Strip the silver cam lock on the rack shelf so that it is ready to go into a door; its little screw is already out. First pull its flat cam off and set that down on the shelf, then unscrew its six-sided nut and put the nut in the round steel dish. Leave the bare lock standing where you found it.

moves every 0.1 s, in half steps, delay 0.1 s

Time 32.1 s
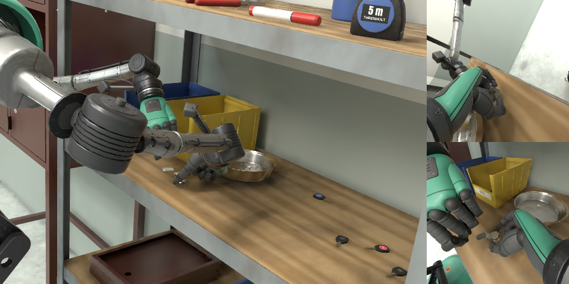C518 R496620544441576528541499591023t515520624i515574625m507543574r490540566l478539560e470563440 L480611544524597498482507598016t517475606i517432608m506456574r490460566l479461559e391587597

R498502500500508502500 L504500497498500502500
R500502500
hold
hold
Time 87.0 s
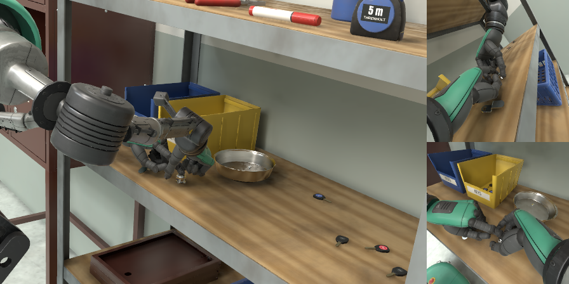C518 R492618547457585531558500581017t515524625i515569626m506543574r490540566l479539560e467559435 L483624550547586482419550531000t533422595i529390621m505460564r490463559l478463555e362610592

R560500468 Li497526506
R546500456 Li497525506
R518502459
R481502481
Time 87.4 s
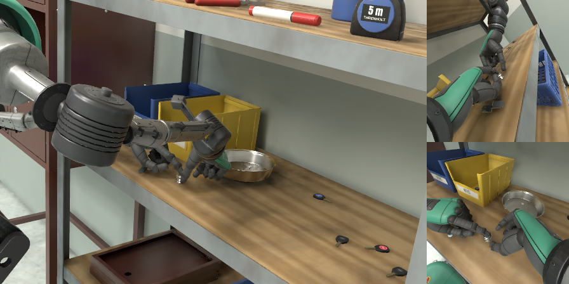C518 R501618540457585531558500581017t515524625i515569626m506543574r490540566l479539560e467559435 L483624550547586482419551531000t533422595i529390622m505460564r490463559l478463555e361610592

R455502507
R448502532 Li498524505
R461502547
R488504540 Li498524505
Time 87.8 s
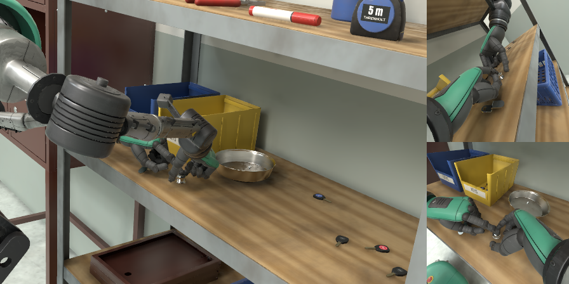C518 R492618543458585531558500581018t515524625i515572626m506543574r490540566l479539560e466556433 L482624550547586482419551531000t533422595i529390622m505460564r490463559l478463555e361610592

R524502523
R551500492
R560500468
R546500456
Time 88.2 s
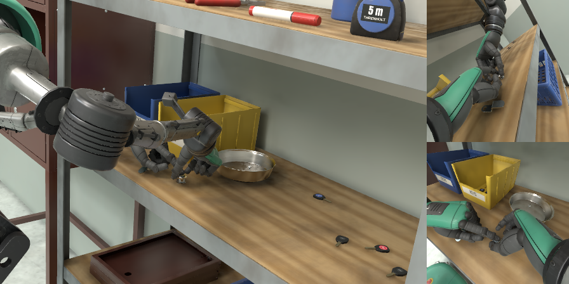C518 R497618545457585531558500581019t517522625i515569626m506543574r490540566l479539560e467561436 L483624550547586482419551531000t533422595i529390622m505460564r490463559l478463555e361610592

R518502461 Li497523504
R479502481
R453502508 Li497523504
R448502532
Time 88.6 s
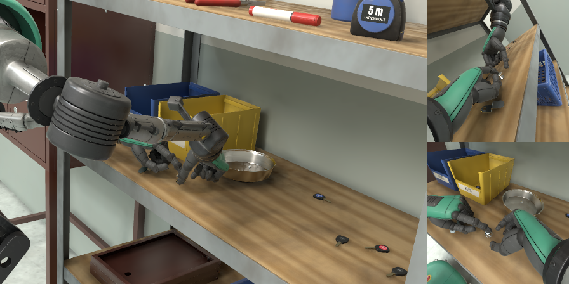C518 R497618539457585531558500581017t515524625i515569626m506543574r490540566l479539560e466556433 L483624550547586482419551531000t533422595i529390621m505460564r490463559l478463555e361610592

R461502547 Li497524505
R488504540
R524500523
R551500492
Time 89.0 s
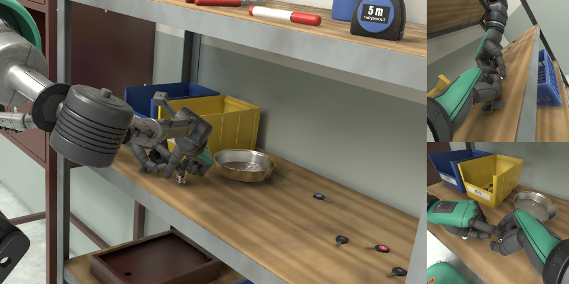C518 R492618547457585531558500581017t515524625i515569626m506543574r490540566l479539560e467560435 L483624550547586482419550531000t533422595i529390621m505460564r490463559l478463555e362610592

R560500468
R544502457
R518502461 Li498525505
R481502481
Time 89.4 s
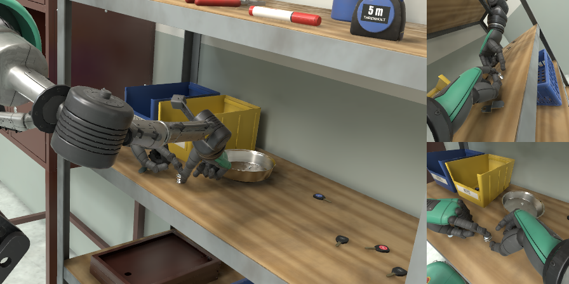C518 R500618541457585531558500581017t515524625i515569626m506543574r490540566l479539560e467560435 L483624550547586482419550531000t533422595i528390621m505460564r490463559l478463555e362610592

R455502507
R446502533 Li497525506
R459502545
R488504540 Li497525506
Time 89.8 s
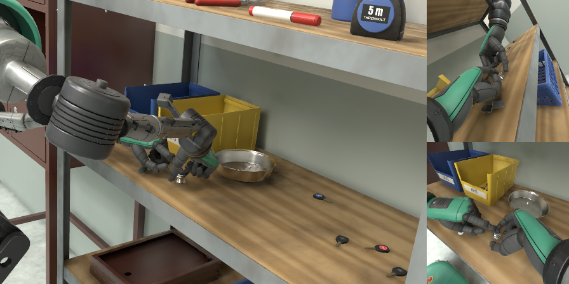C518 R492618543457585531558500581018t515524625i515572626m506543574r490540566l479539560e466556433 L483624550547586482419550531000t533422595i529390621m505460564r490463559l478463555e362610592

R526500522e511524520
R551500492
R560500468
R544502457
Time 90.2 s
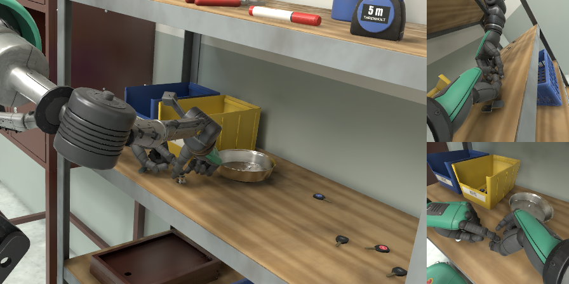C518 R497618545457585531558500581019t517522625i515569626m506543574r490540566l479539560e468561436 L482624550547586482419551531000t533422595i529390621m505460564r490463559l478463555e361610592

R518502461
R481502483
R455502507
R448502532
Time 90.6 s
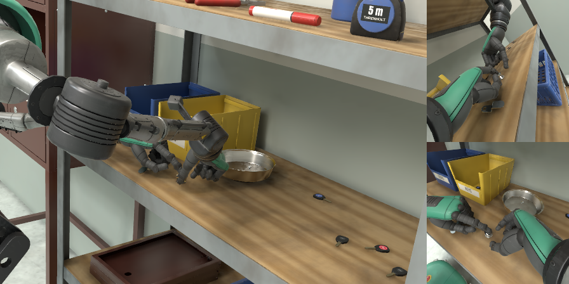C518 R497618539457585531558500581017t515524625i515569626m506543574r490540566l479539560e466556433 L483624550547586482419551531000t533422595i529390622m505460564r490463559l478463555e361610592

R461502545
R488504538 Li497525505
R524502523
R552500494
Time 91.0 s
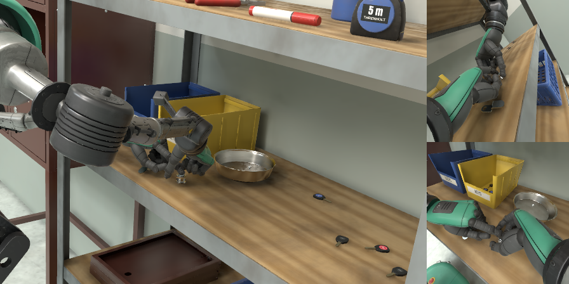C518 R492618546457585531558500581017t515524625i515569626m506543574r490540566l479539560e467559435 L482624550547586482419551531000t533422595i529390622m505460564r490463559l478463555e361610592

R560500468
R546500456
R518502461
R481502483 Li498524504
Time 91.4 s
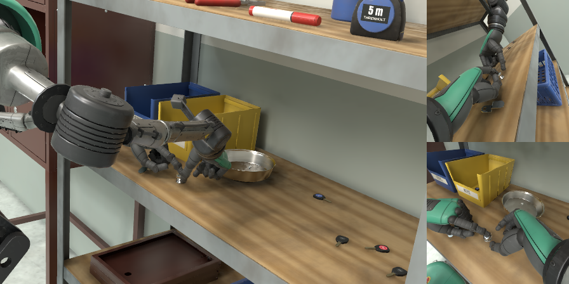C518 R501618541457585531558500581017t515524625i515569626m506543574r490540566l479539560e467560435 L483624550547586482419551531000t533422595i528391622m505460564r490463559l478463555e362610592

R455502507
R448502532
R459500545
R488504540 Li497525505
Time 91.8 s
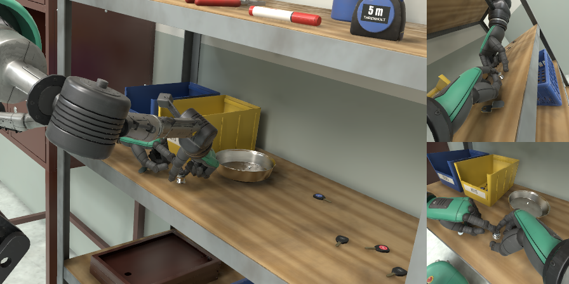C518 R492618543457585531558500581018t515524625i515571626m506543574r490540566l479539560e466556433 L483624550547586482419550531000t533422595i529391621m505460564r490463559l478463555e362610592

R524502521
R551500492
R560500468
R544500457
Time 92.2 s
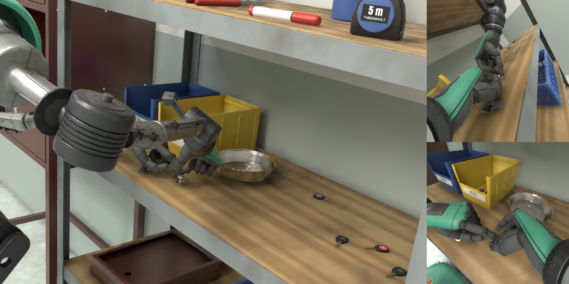C518 R497618545457585531558500581019t517522625i515569626m506543574r490540566l479539560e467561436 L483624550547586482419550531000t533422595i529391621m505460564r490463559l478463555e362610592

R522502460
R506502475
hold
Li498526506
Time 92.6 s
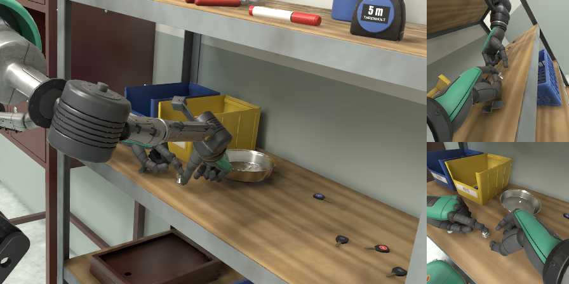C518 R501618538457585531558500581017t515524625i515569626m506543574r490540566l479539560e466557433 L483624550547586482419550531000t533422595i529391621m505460564r490463559l478463555e362610592

hold
R498502502 Li497525506
R477502508
R454502517
R448502532
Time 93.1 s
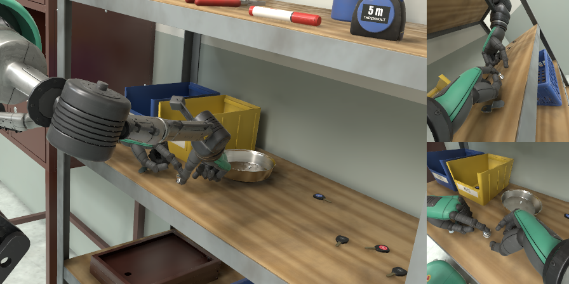C518 R499618539457585531558500581017t515524625i515569626m506543574r490540566l479539560e466557433 L483624550547586482419551531000t533422595i529390622m505460564r490463559l478463555e362610592

R461502545
R488504540
R524500523
R551500492
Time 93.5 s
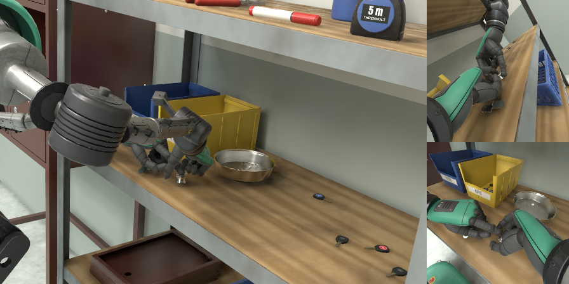C518 R491618546457585531558500581017t515524625i515570626m506543574r490540566l479539560e467560435 L482624550547586482419551531000t533422595i529390622m505460564r490463559l478463555e361610592

R560500468
R546502456
R518502461 Li498525505
R481502481
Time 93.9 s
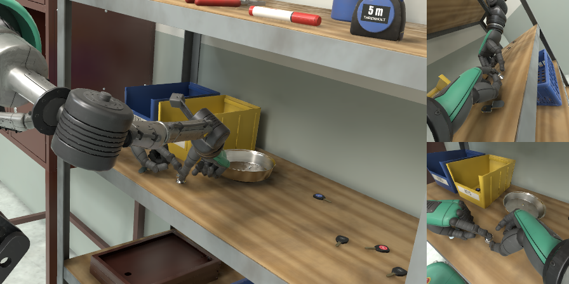C518 R500618542457585531558500581018t515524625i515569626m506543574r490540566l479539560e467560435 L483624550547586482419551531000t533422595i529390622m505460564r490463559l478463555e361610592

R453502508
R448502532
R461502547
R488504540
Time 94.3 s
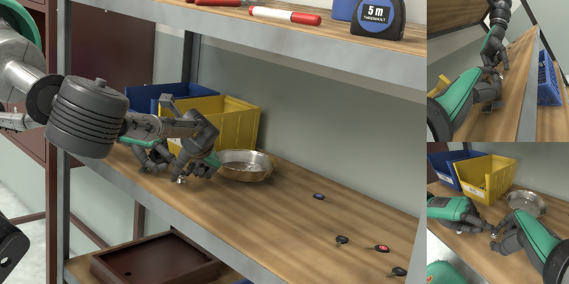C518 R494617542458585531559499581019t515524625i515572626m506543574r490540566l479539560e466556433 L483624550547586482419551531000t533422595i529391622m505460564r490463559l478463555e361610592

R524500523
R551502492
R560500468
R544500457 Li497524504
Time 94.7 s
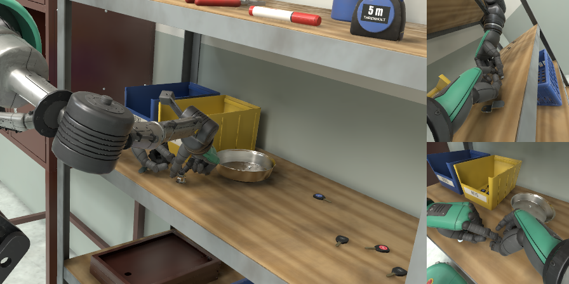C518 R495618546457585531558500581018t516523625i515569626m506543574r490540566l479539560e467562436 L483624550547586482419551531000t533422595i529391622m505460564r490463559l478463555e362610592

R518502459
R481502481
R453502508
R446502533 Li497525505
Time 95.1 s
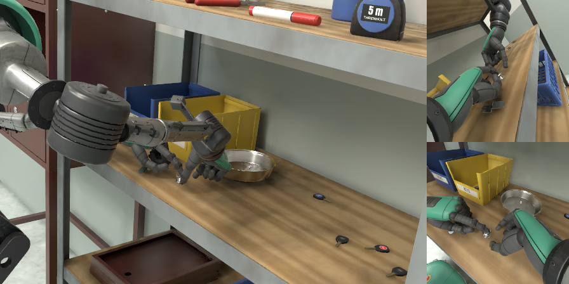C518 R499618539457585531558500581017t515524625i515569626m506543574r490540566l479539560e466557433 L483624550547586482419550531000t533422595i529391621m505460564r490463559l478463555e362610592

R461502547
R488504540
R524502523e509528521
R551500492 Li497525505
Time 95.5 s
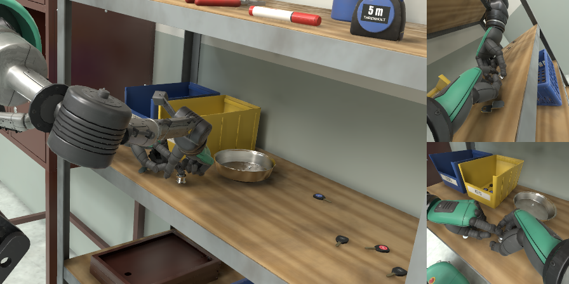C518 R491618546457585531558500581017t515524625i515570626m506543574r490540566l479539560e466561435 L483624550547586482419550531000t533422595i529391621m505460564r490463559l478463555e362610592

R560500468
R544500457
R516502461
R479502483 Li498525506
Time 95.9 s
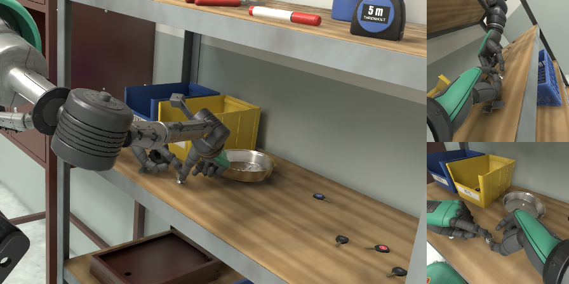C518 R500618542457585531558500581018t515524625i515569626m506543574r490540566l479539560e467560435 L483624550547586482419550531000t533422595i528391621m505460564r490463559l478463555e362610592

R455502507
R448502532
R461502545 Li497524506
R488504540
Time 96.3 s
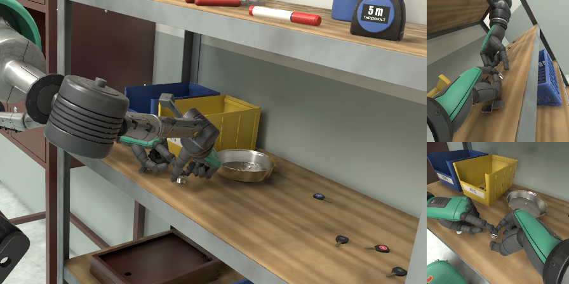C518 R494617542458585531559499581019t515524625i515573626m506543574r490540566l479539560e466556433 L482624550547586482419551531000t533422595i529390622m505460564r490463559l478463555e361610592

R524500523
R551502492 Li497525505
R560500470
R535502468
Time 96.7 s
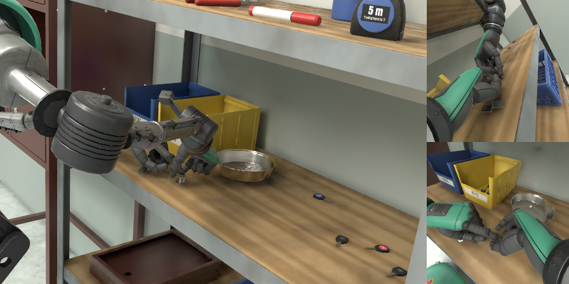C518 R495618546457585531558500581018t516523625i515569626m506543574r490540566l479539560e467562436 L482624550547586482419551531000t533422595i529390622m505460564r490463559l478463555e361610592

R503504481 Li498524505
R482502499
R479502509
R485502510
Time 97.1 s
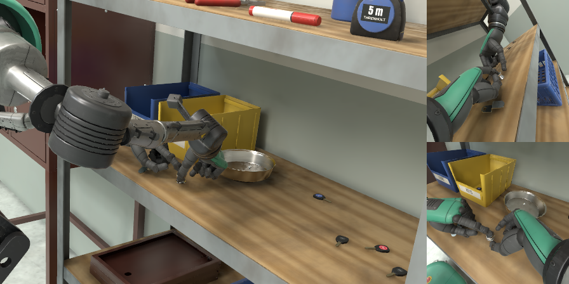C518 R498618542457585531558500581017t515524625i515569626m506543574r490540566l479539560e466559434 L483624550547586482419551531000t533422595i529391622m505460564r490463559l478463555e361610592

Li498523504
hold
R502502502
hold
R504502499 Li497524505
R513500492500500502500
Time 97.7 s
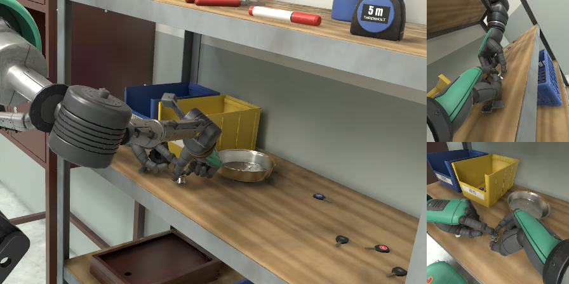C518 R495618543457585531558500581017t515524625i515569626m506543574r490540566l479539560e466560434 L483624550547586482419550531000t533422595i529390621m505460564r490463559l478463555e362610592

R522500484
R527500480
R523502478
R493502491
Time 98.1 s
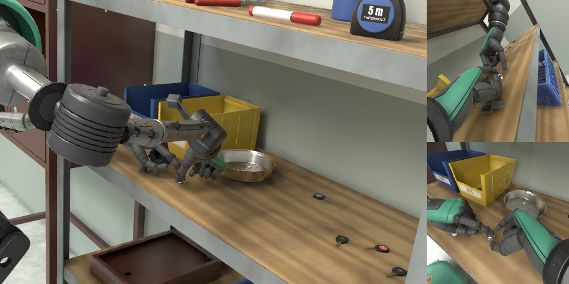C518 R499618540457585531558500581017t515524625i515569626m506543574r490540566l479539560e466559434 L483624550547586482419550531000t533422595i529390621m505460564r490463559l478463555e362610592

R461502510 Li497525506
R449502534
R459502547 Li497524506
R488504540
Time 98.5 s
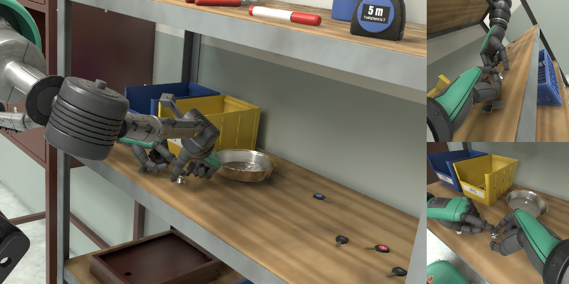C518 R493617542457585531558500581019t515524624i515573626m506543574r490540566l479539560e466557433 L483624550547586482419550531000t533422595i529390621m505460564r490463559l478463555e361610592

R525502520
R551502492
R560502468
R544500457
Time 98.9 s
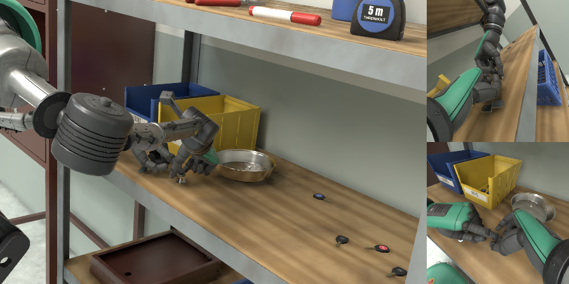C518 R495618546456585531558500581018t515523625i515569626m506543574r490540566l479539560e467563436 L482624550547586482419550531000t533422595i529390621m505460564r490463559l478463555e361610592

R516500461 Li498525505
R479502483
R455502507
R448502532
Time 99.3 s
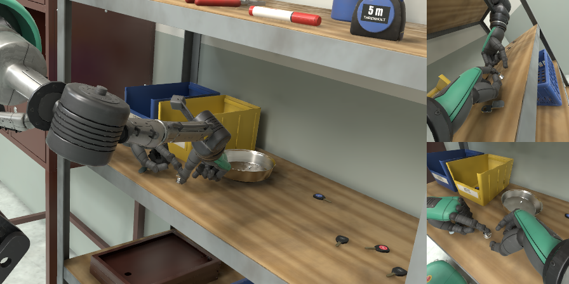C518 R499618539457585531558500581017t515524625i515569626m506543574r490540566l479539560e466558433 L483624550547586482419551531000t533422595i529390622m505460564r490463559l478463555e361610592

R461500547
R490502540
R524502521
R551502492
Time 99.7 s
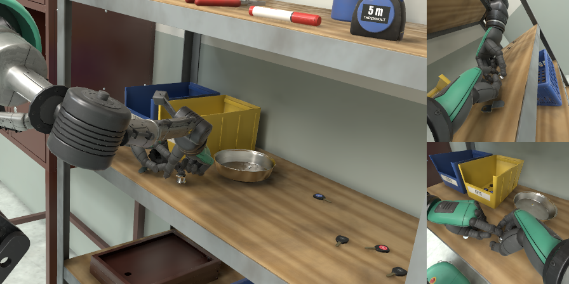C518 R491618546457585531558500581017t515524625i515570626m506543574r490540566l479539560e466561435 L483624550547586482419551531000t533422595i529390621m505460564r490463559l478463555e362610592

R560500468
R544500457
R516502461
R479504483
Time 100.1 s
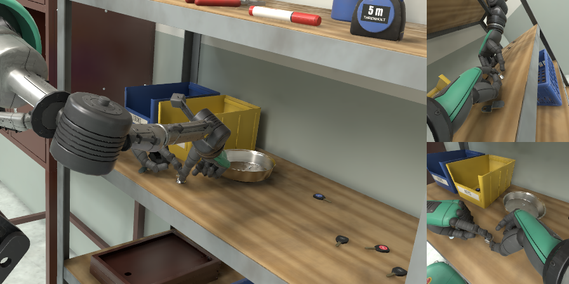C518 R500618542457585531558500581018t515524625i515569626m506543574r490540566l479539560e466562435 L483624550547586482419551531000t533422595i529390621m505460564r490463559l478463555e362610592

R455502507
R448500532
R461502545 Li497523505
R490504540e509532521
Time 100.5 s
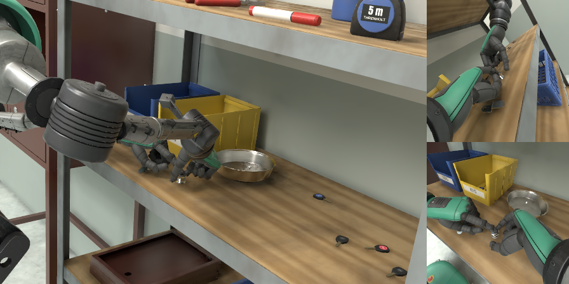C518 R493618542457585531558500581019t515524625i515573626m506543574r490540566l479539560e465558433 L483624550547586482419551531000t533422595i529391621m505460564r490463559l478463555e361610592

R526500522
R551500492
R558502469
R544502457
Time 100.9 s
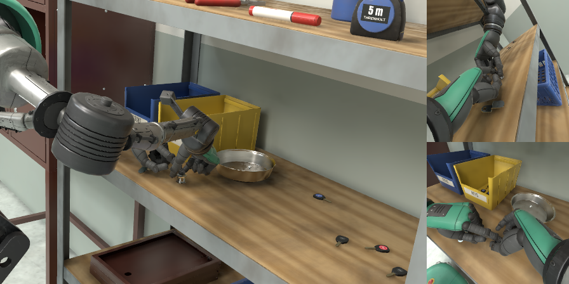C518 R495618546456585531558500581018t516523625i515569626m506543574r490540566l479539560e467563436 L483624550547586482419551531000t533422595i529390621m505460564r490463559l478463555e362610592

R516500461
R479502481
R455502507 Li497523504
R448502532
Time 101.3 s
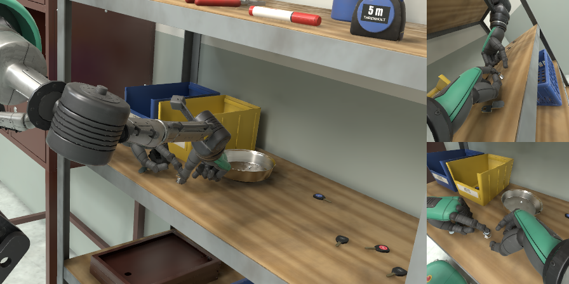C518 R499618539457585531558500581017t515524625i515569626m506543574r490540566l479539560e466557433 L483624550547586482419551531000t533422595i529390621m505460564r490463559l478463555e361610592

R461502547
R490504540 Li498524505
R524500523 Li498525505
R551500492
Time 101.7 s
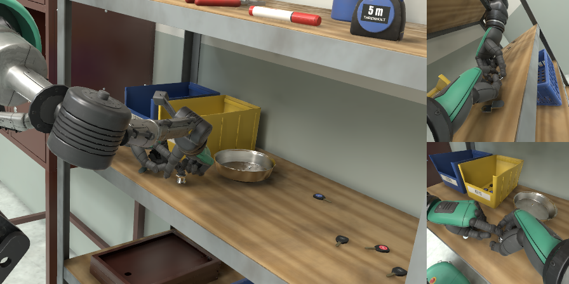C518 R491618546457585531558500581017t515524625i515570626m506543574r490540566l479539560e466561435 L483624550547586482419550531000t533422595i528390621m505460564r490463559l478463555e362610592

R558500471
R535502468
R501502482 Li497525505
R480502499 Li497526506
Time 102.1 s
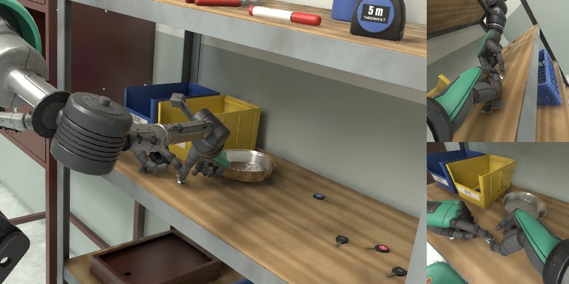C518 R500618542456585531558500581018t515524625i515569626m506543574r490540566l479539560e466562435 L483624550547586482419550531000t533422595i529390621m505460564r490463559l478463555e362610592

R477502510
R485502510
Li497525506
R502502502
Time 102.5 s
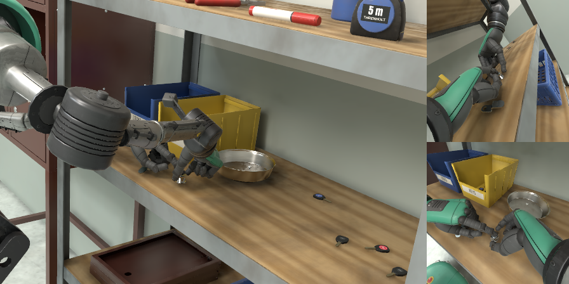C518 R495618543457585531558500581017t515524625i515569626m506543574r490540566l479539560e466560434 L483624550547586482419550531000t533422595i529390621m505460564r490463559l478463555e361610592

hold
hold
L506524501
L514516498
L519510495i498524505
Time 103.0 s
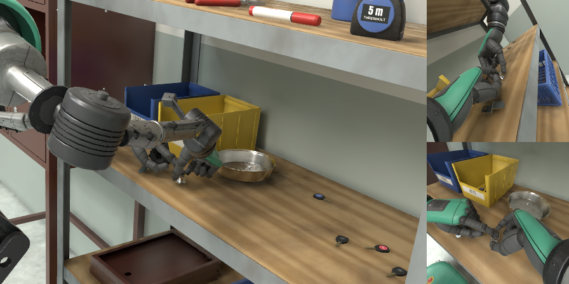C518 R495618543457585531558500581017t515524625i515569626m506543574r490540566l479539560e466560434 L483624550547586482419550531000t533422595i528392622m505460564r490463559l478463555e362610592

L521506495i498523504
L521502495i498521503
L519498495i498516502
L514488496
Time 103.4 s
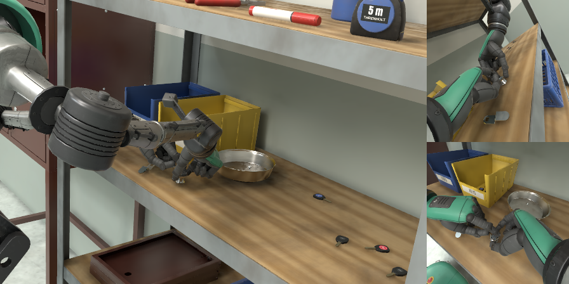C518 R496618543457585531558500581017t515524625i515569626m506543574r490540566l479539560e466560434 L487621549545588483418548531000t533422595i527406626m505460564r490463559l478463555e366609591

R500500500500502500500 L506482499i499506500
R500500500500506500500 L489470506i499500500
R498500500500510500500 L470456513i501492499
R496500501500512500500 L443454523500496500500i502485498e462498542
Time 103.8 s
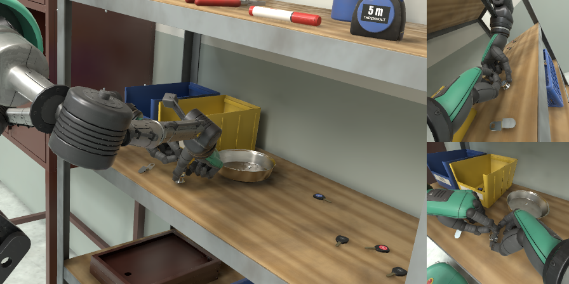C518 R496618543457585532560500580017t515524625i515569626m506543574r490540566l479539560e466560434 L487617549543589484417546532000t533422595i526412626m505460564r490463559l478463555e369607591

R496500501500510500500 L422458531500492500500i502485497e441500550
R496500501 L408464535500488502500i501489497
L410468532500488502500i501491497
L427476526500492500500
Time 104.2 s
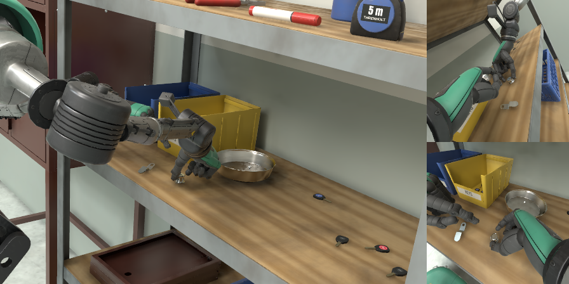C518 R495618544459585534565500576017t515524625i515569626m506543574r490540566l479539560e466558433 L471608556544589487415546526000t533422595i528394623m505460564r490463559l478463555e358608598

L449484520502494500500
L473492510
L490498504
hold
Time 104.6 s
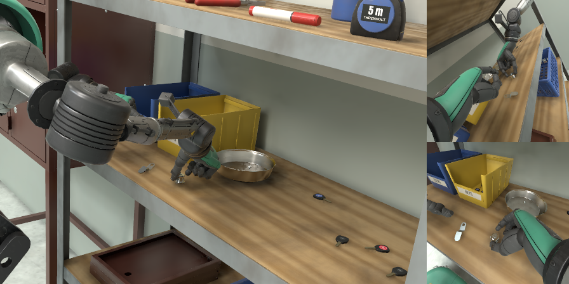C518 R495618543459585535565500576017t515524625i515569626m506543574r490540566l479539560e466558433 L462605559545589489414546523000t533422595i529390621m505460564r490463559l478463555e348609601

L500500500
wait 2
R498498500
R498498498
hold
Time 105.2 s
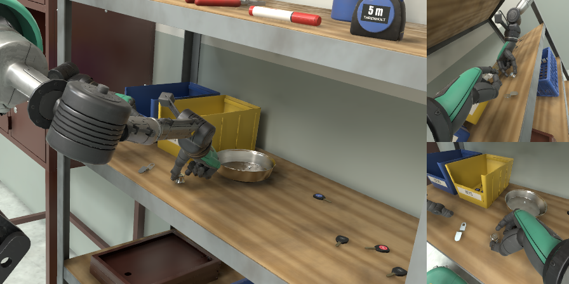C518 R495618543459584535565500576017t515524625i515569626m506543574r490540566l479539560e466558433 L462605559545589489414546523000t533422595i529390621m505460564r490463559l478463555e348609601

hold
hold
R498500498498496498500t500505500i500494500
R495500497498492498500
R497498496500492500500t500505500i500494500
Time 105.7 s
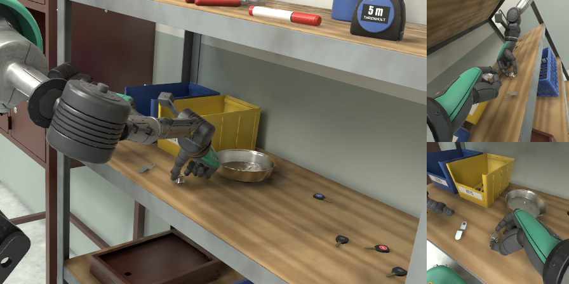C518 R495618543459585533563500577013t515527625i515566626m506543574r490540566l479539560e465557433 L462605559545589489414546523000t533422595i529390621m505460564r490463559l478463555e348609601

Rt500505500i500494500
Rt500502500i500498500
Rt501504499i501494498l500500499
Rt500506498i501493497m500500497r500500497l500500498
